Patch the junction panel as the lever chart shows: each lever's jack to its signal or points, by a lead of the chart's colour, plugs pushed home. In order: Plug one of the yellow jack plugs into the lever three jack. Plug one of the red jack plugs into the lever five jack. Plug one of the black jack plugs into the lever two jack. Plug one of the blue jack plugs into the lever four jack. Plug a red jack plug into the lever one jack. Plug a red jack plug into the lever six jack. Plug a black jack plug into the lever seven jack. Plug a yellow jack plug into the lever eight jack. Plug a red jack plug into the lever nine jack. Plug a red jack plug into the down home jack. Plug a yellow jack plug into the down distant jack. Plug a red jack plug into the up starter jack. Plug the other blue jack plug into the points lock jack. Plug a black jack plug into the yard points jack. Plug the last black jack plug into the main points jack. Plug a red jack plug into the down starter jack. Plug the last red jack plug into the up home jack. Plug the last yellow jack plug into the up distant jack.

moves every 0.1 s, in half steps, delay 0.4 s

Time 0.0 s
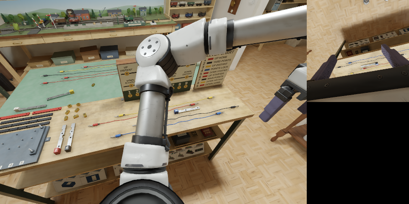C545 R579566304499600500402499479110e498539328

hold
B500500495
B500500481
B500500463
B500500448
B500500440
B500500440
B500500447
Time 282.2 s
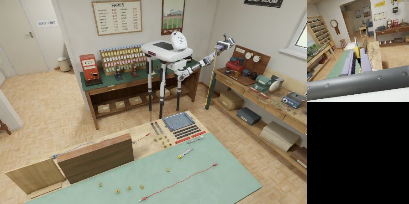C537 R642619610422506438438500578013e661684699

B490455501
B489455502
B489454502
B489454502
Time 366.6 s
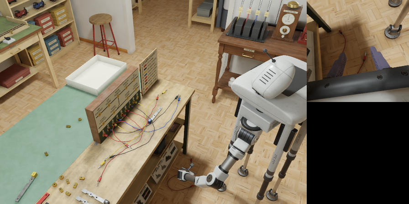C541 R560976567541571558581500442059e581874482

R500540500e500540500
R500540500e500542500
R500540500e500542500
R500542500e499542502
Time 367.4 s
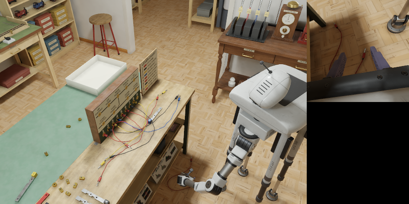C541 R560992566541571558581500442059e581891482

R500540500e500540500
R500540500e500540500
R500538500e500540500
R500534500e499538497
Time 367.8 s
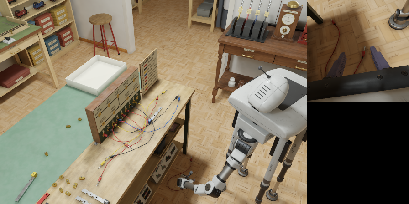C541 R560999566541571558581500442059e581900482

R500528500e497534492
R500522500e497526492
R500514500e499516497
R500508500e501508503
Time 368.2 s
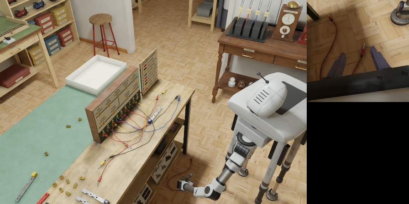C541 R560999567541571558581500442059e581908482

hold
hold
hold
R503512503500502500484
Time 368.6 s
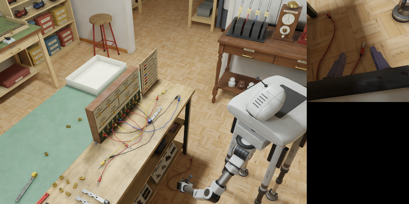C541 R560999567541571558581500442059e581913481

R506526507500506500500
R512548512500510500500
R516566514500514500500
R519570515500514500500
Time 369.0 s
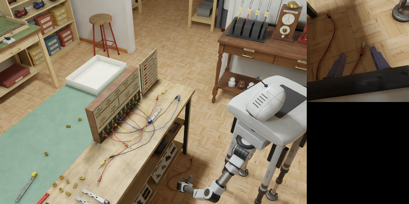C541 R560999566541571558581500442059e581914481

R516562514500512500500
R511546509500510500500
R506530505497506501500
R504514502
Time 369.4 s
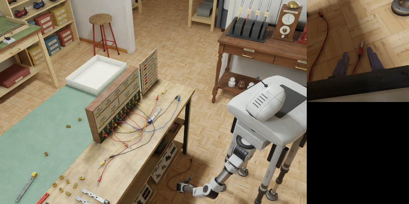C541 R563999569546570554576500435043e581919491

hold
R500502500500500500500
hold
R500500500
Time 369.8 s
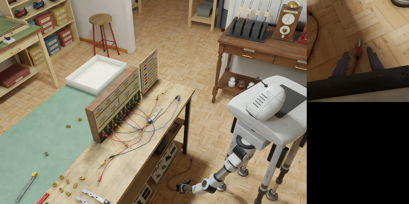C541 R565999571549571551572500431043e581923504

hold
Re490494498
Re480488500
R500500500e476484505
R502500501500500500486e477482507
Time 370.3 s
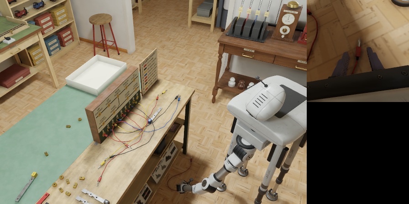C541 R565999571549571551572500431043e581923504

R501502503e483488508
R503504503e495498506
R503506503500498500500e501504507
R502508505e505506509
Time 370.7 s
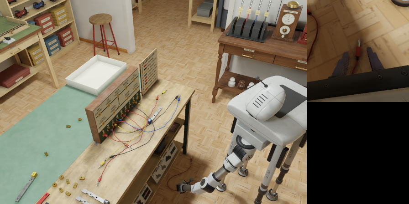C541 R565999571549571551572500431043e578921505

R502508505e505506509
R504508506e505506509
R505508504502498501500e505504509
R505508504e505504509
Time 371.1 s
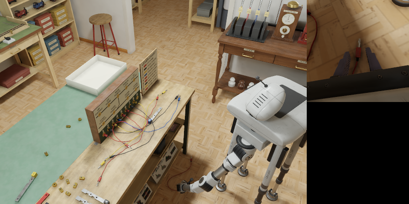C541 R565999572549571551572500431031e576920506

R503508503e507506510
R501510503e505508513
R500512500
R500514500
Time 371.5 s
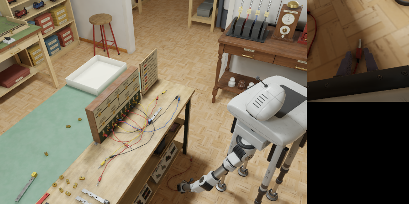C541 R566999573548571552573500432029e577921508

R500512500
R500512500
R500512500
R502514501
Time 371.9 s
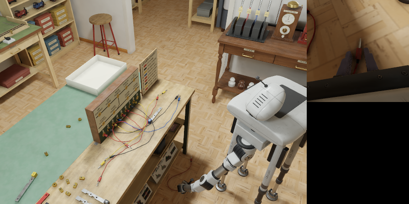C541 R566999573548571552573501432029e578923511

R500500500
hold
hold
hold
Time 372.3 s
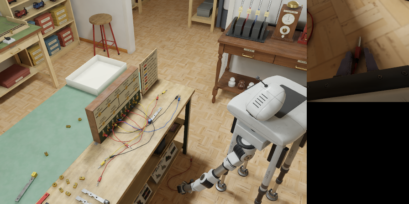C541 R566999573548570552573500432030e580924515

hold
hold
R501500498500500500470
hold
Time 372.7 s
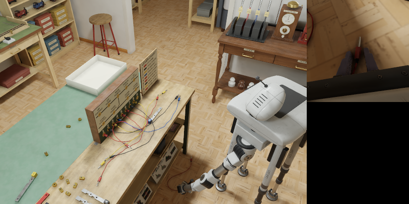C541 R566999573548570552573500432029e580924514

hold
hold
hold
hold
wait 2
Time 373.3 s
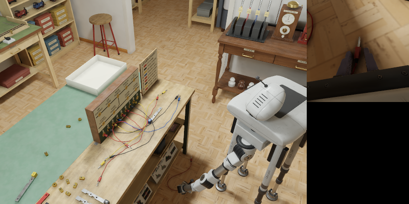C541 R566999573548571552573500432029e580924514

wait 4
R500498500
R500494500e498492499
R499486502e499486502
R499480502e501480503
R500474500e502474501
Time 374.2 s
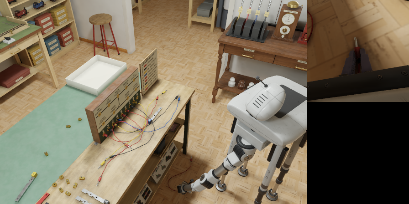C541 R566999573548571552573500432013e580924514

R501466498e500466500
R500460500e500458500
R500454500e498456495
R500450500e496452485
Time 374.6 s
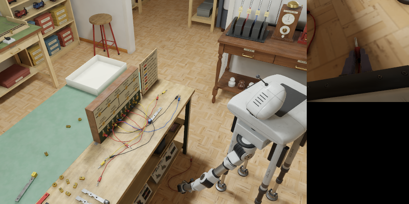C541 R566999573548571552573500432013e579921513

R500450500e495452482
R500456500e499458493
R500460500e502460501
R502460501e501460503
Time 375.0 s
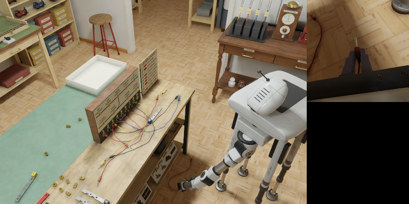C541 R566999573548571552573500432013e579913513

R502460501e500458500
R500458500e499458497
R500460500e502460501
R500458500e500458500
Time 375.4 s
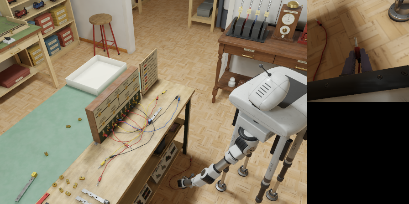C541 R566999573548571552573500432013e578904511

R500460500e501458503
R498458499e499458497
R502462501e501462503
R500462500e501460503
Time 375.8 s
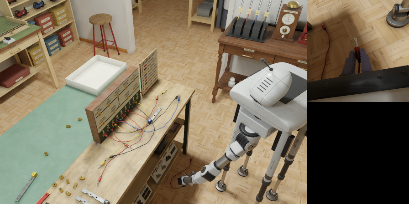C541 R566999573548571552573500432013e578895511

R502458501e501458498
R500456500e500456496
R500458500e500458500
R500460500e501460503
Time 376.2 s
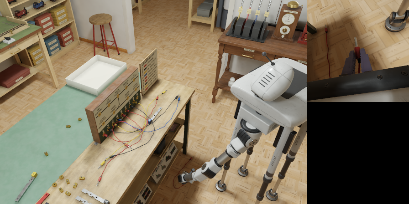C541 R566999573548571552573500432013e578886511

R500460500e501460503
R500460500e501458503
R500460500e501458503
R500456500e499456497
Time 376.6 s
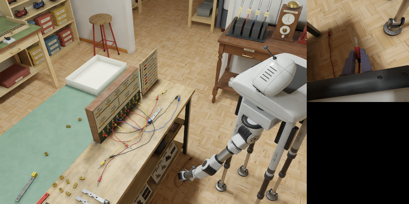C541 R566992573548571552573500432013e578877510

R500456500e499456497
R498460499e501458503
R500458500e500460500
R500458500e501458498
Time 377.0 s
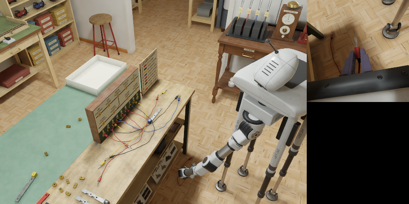C541 R566985573548571552573500432013e578869511

R500458500e499458497
R502460501e501460503
R500460500e501458503
R500460500e501458503
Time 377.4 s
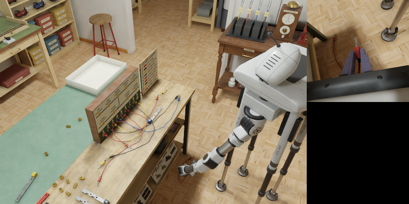C541 R566975573548570552573500432013e578860511

R500460500e500460500
R500458500e500458496
R500460500e500460500
R500460500e501460503
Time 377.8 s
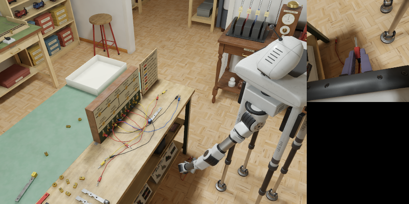C541 R566966573548570552573500432013e578851511

R500460500e501458503
R498458499e499458497
R500460500e500460500
R500462500e503460503
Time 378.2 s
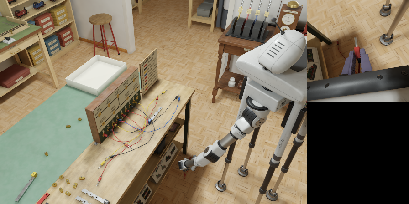C541 R566957573548571552573500432013e578842511

R500464500e504462511
R500470500e507466518
R500478500e505474513
R500486500e500484504
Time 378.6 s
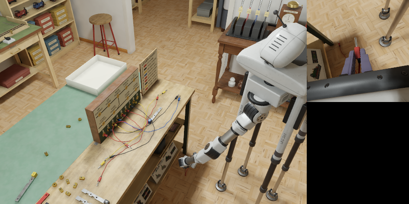C541 R566949573548571552573500432013e578834511

R500492500e499492497
hold
hold
hold
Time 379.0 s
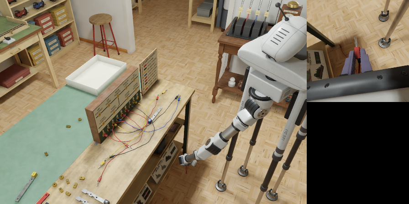C541 R566943573548570552573500432013e580827514

hold
R501488507497498501500
R504474515494498504500
R508452526492496508500
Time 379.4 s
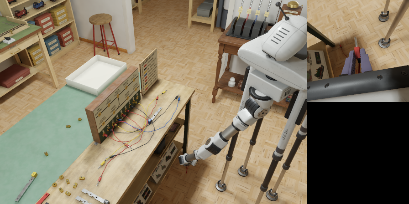C541 R566942573548571552573500432013e579826514

R517436536490494509500
R521424542489492510500
R525418546486492511500
R527416547486492511500e403388536
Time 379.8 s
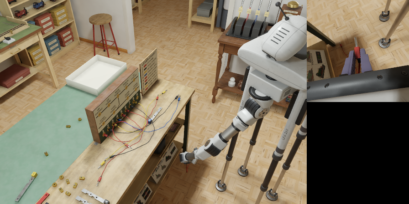C541 R567940575547572551574500433013e577824509

R528418545487492510500
R524428539488492508500e424386591
R519438535489492506500e453414576
R517444531491494505500e473436551
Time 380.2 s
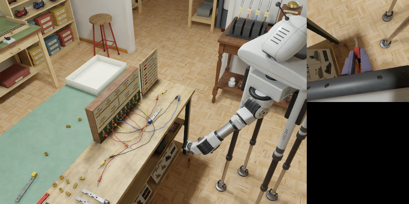C541 R571923584536581546578500437013e564809500

R516440529491494505500e484456517
R514434528491492505500e495482478
R505438524491492505500e502500457
R503446519494494504500
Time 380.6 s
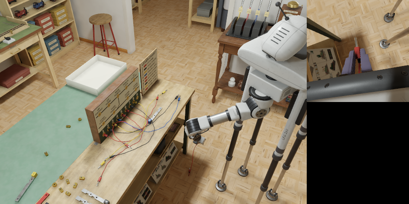C541 R575908592529587540581500442013e548785517

R502452516497496503500
R502452514
R501452512498496499500
R500450509
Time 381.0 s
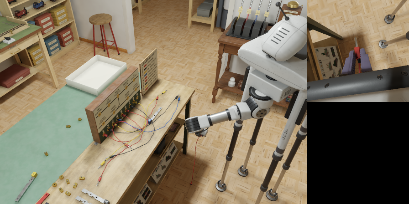C541 R578896597524590536584500445013e546780515

R499450508499498502500
R499450506499498502500
R499450506
R499450506500498500500
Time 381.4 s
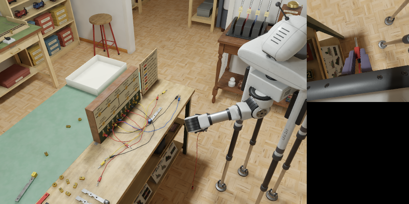C541 R578885600522591535585499448013e545776513

R499450508500496500500
R499448508
R499422513498496499500e493442501
R497390516497494501500e494422499
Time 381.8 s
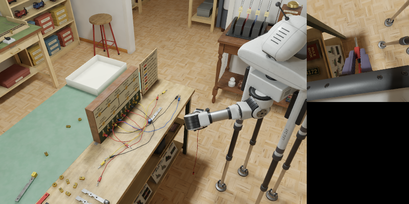C541 R578875601521591535586500449013e543770512

R498372519497492501500
R498370519500492500500e502410495
R498372519500494500500e507412499
R497370521497494501500e510418493
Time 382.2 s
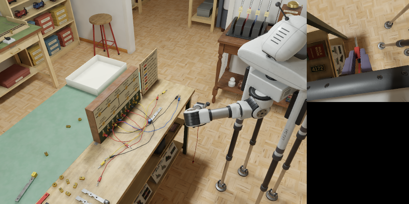C541 R578860604520591535588500452013e542761511

R497368521497494501500e513424495
R498370519498494499500e517428492
R497368516501492498500e520432485
R496368514503490499500e517456477
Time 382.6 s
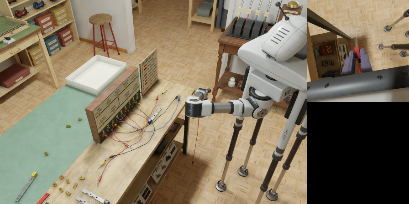C541 R577836607517592536590500456013e543742510

R492368508503490499500e511482470
R488368501505488498500e513484466
R486368498509486495500e515480461
R485368493511486496500e510496463
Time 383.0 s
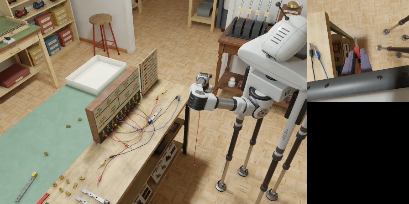C541 R577804612515592536593500462013e546727507

R484368486513484495500e512502459
R480368480515482496500e518490455
R477368477517482497500e524480451
R479370473519482496500
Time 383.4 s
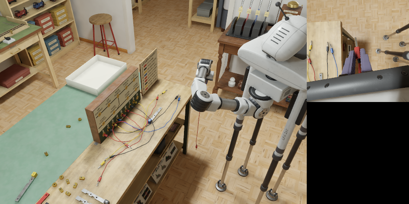C541 R575780612513590541595500469013e549722500

R477372468521480496500
R474372464523478497500
R476372461525478498500
R475374458525478498500
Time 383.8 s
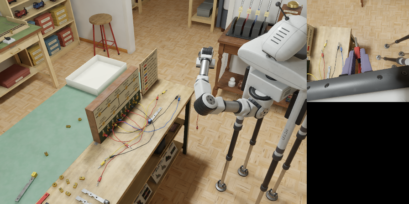C541 R571748608509584553598500483013e553719491

R474376456527478499500
R472376455529478500500
R473374453528476501500e532490464
R474374451527476503500
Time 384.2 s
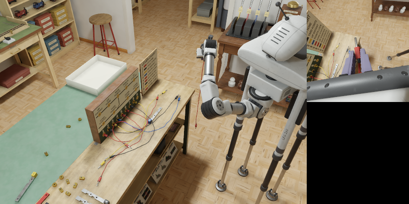C541 R566721600501574567600500498013e560716480

R474374451528476506500
R473374453528478506500
R473374453527478508500
R473374453526476510500
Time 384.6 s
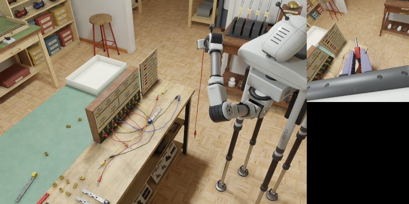C541 R561694590488559580599499515013e567713471

R476384454526476510500e533474490
R479398460523480508500
R483424470516486507500
R488452482511490505500
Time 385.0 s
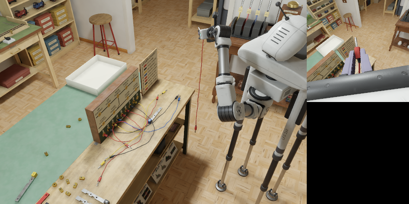C541 R555668580471541586595500532013e575708466

R495476491
hold
hold
hold
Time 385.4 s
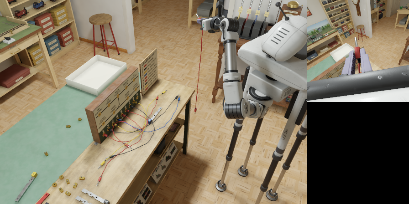C541 R551648572458527587590500543013e581703465

hold
hold
hold
hold
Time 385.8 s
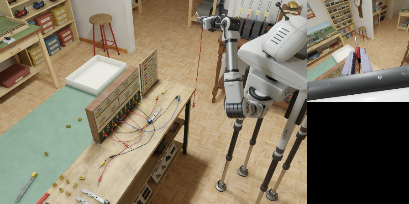C541 R550646572457526587589499545013e582702464

R502500501
hold
hold
hold
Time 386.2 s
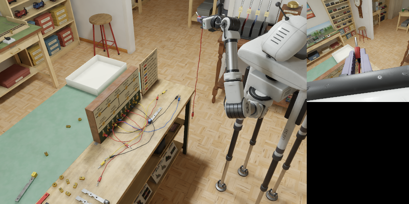C541 R550646572457526587589499545013e582702464

hold
hold
hold
hold
